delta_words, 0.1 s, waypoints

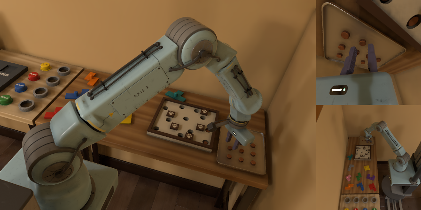R 314 686 632, 0 100 1, -46 -1 89, 28. Base. Camera 726, 5 65 76, 100 -7 0

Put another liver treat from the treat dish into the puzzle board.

R right 1 down 15 near 3 tipaway 0
